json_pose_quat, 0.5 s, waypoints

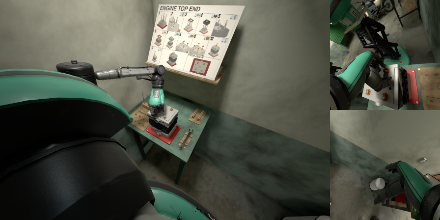R 378 -440 493, 0 0 -100, 100 0 0, 96, tips 15 -12 123, 21 106 124, 4 106 125, -13 107 122, -28 104 102. L 339 393 188, 1 -1 -100, 80 60 0, 10, tips 17 -29 106, 17 -65 108, 7 -43 73, -10 -40 63, -21 -39 58. Base. Head 43 45. Camera 64 55 641, 51 48 -71, 68 -73 -1
{"right": {"position": [0.378, -0.440, 0.493], "rotation": [0.000, -0.707, -0.707, 0.000], "gripper": 0.096, "thumb": [0.015, -0.012, 0.123], "index": [0.021, 0.106, 0.124], "middle": [0.004, 0.106, 0.125], "ring": [-0.013, 0.107, 0.122], "little": [-0.028, 0.104, 0.102]}, "left": {"position": [0.339, 0.393, 0.188], "rotation": [0.005, 0.445, 0.895, -0.003], "gripper": 0.010, "thumb": [0.017, -0.029, 0.106], "index": [0.017, -0.065, 0.108], "middle": [0.007, -0.043, 0.073], "ring": [-0.010, -0.040, 0.063], "little": [-0.021, -0.039, 0.058]}, "base": [0.000, 0.000, 0.000], "head": [0.751, 0.784]}

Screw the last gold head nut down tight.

{"left": {"position": [0.339, 0.395, 0.188], "rotation": [0.004, -0.023, 1.000, 0.000], "middle": [0.007, -0.044, 0.074], "ring": [-0.010, -0.040, 0.066], "little": [-0.021, -0.039, 0.060]}}
